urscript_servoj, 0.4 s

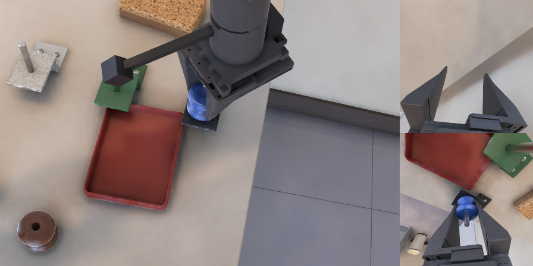R joints 1 26 87 62 91 0, 425 -292 856, 10 -1 -99, -2 100 -1, 38. L joints 2 23 80 77 91 -2, 393 296 910, 2 2 -100, 7 100 2, 75. Camera 225 -558 1401, 29 37 -88, 87 -49 8
servoj([0.0257, 0.4524, 1.5147, 1.0736, 1.5802, 0.0005]) # right
rq_move(125) # right
servoj([0.0274, 0.3936, 1.3943, 1.3386, 1.5871, -0.0427]) # left
rq_move(0) # left

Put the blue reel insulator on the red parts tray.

servoj([0.0257, 0.4523, 1.4248, 1.1721, 1.5812, -0.0033]) # right
rq_move(159) # right
